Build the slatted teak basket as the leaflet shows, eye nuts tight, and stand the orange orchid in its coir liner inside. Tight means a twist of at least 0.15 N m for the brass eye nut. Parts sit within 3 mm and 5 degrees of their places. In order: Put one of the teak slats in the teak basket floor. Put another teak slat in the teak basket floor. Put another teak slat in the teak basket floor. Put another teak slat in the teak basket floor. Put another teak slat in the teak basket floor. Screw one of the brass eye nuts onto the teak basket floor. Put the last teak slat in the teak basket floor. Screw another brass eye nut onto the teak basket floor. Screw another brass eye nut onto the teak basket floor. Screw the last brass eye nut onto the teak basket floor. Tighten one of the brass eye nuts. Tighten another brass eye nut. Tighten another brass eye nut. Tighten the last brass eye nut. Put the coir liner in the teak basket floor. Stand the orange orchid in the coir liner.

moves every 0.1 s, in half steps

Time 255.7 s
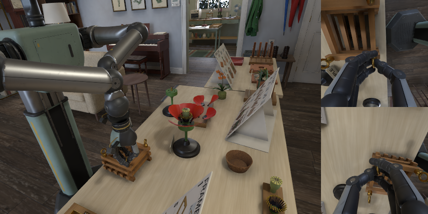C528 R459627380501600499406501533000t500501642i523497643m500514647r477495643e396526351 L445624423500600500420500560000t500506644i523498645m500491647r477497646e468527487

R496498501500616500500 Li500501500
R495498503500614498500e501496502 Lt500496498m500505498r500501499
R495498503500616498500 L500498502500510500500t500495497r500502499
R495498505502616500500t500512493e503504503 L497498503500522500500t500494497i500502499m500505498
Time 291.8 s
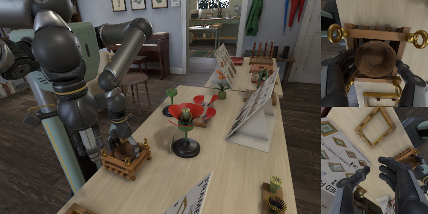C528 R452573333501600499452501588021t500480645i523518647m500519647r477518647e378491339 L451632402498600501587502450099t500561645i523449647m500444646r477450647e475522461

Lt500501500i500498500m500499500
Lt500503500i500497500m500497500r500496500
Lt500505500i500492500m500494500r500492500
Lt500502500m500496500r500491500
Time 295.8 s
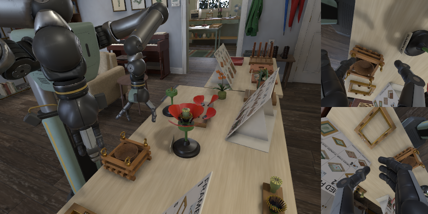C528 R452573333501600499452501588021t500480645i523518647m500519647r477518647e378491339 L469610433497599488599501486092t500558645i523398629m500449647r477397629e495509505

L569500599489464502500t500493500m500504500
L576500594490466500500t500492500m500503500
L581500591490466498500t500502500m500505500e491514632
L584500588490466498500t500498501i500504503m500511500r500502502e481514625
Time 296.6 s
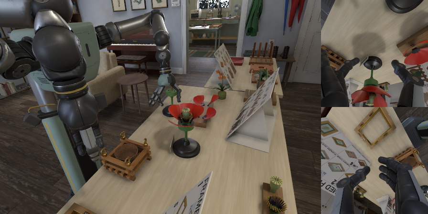C528 R452573333501600499452501588021t500480645i523518647m500519647r477518647e378491339 L505611470509595472593501536078t500551645i523398629m500455647r477401632e489517560

L585500584491466494500t500497500r500496496
L585500584491466494500t500497500m500499500
L585500584491466494500e462520555
L585500584492466492500e464516547
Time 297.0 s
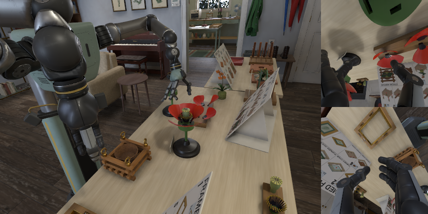C528 R452573333501600499452501588021t500480645i523518647m500519647r477518647e378491339 L524611488520593469582502558076t500548645i523398629m500455647r477400632e479523576

L583500583492466490500e466514541
L578502586492468490500
L578504588492468490500
L571510591494468490500
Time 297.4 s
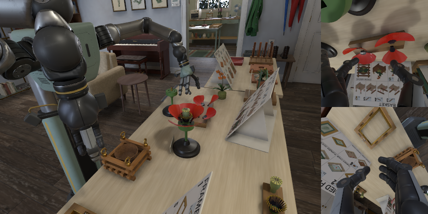C528 R452573333501600499452501588021t500480645i523518647m500519647r477518647e378491339 L542612507534589469565501576076t500548645i523397629m500455647r477401632e472527584

L566512594496468491500
L564512595496468491500
L565514598495468488500
L561516597496470489500
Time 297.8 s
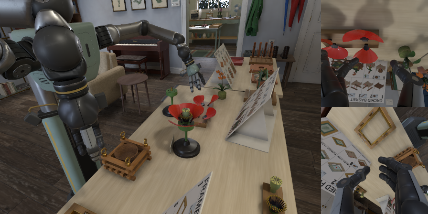C528 R452573333501600499452502588021t500480645i523518647m500519647r477518647e378491339 L557615528546585475545501589076t500548645i523397629m500455647r477401632e467531589

L560516594496470489500
L563516591496468489500
L568522588498468489500
L564524567500474490500
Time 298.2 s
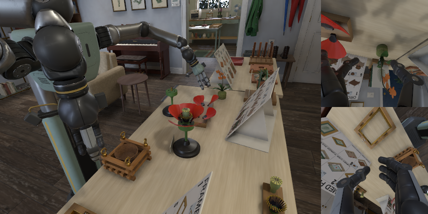C528 R452573334501600499452502588021t500480645i523518647m500519647r477518647e378491339 L572619548556581485524501597076t500548645i523397629m500455647r477401632e467533589

L557526544500480492500
L545522519499486494500
L532516505501492496500
L516508500500496498500
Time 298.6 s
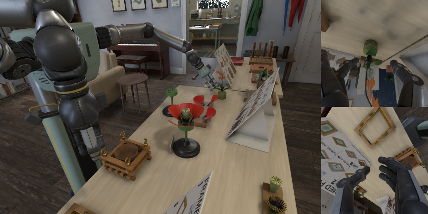C528 R453573334501600499452502588021t500480645i523518647m500519647r477518647e378491339 L583625555561579492513501599076t500548645i523397629m500455647r477401632e474535583

L505502497
hold
hold
hold
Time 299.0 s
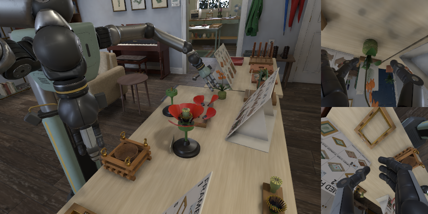C528 R452573334501600499452502588021t500480645i523518647m500519647r477518647e378491339 L583625555561579492512501599076t500548645i523397629m500455647r477401632e474535582

hold
hold
L496496499
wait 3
L503502495
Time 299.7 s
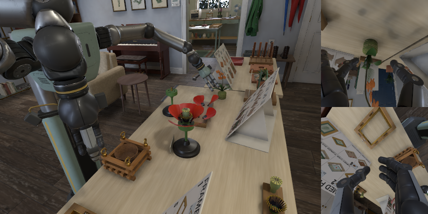C528 R452573334501600499452502588021t500480645i523518647m500519647r477518647e378491339 L583625554561579492512501599076t500548645i523397629m500455647r477401632e474535582

L512508491
L524518487e533506465
L533526483e538510453
L536534478500500498500e544518445
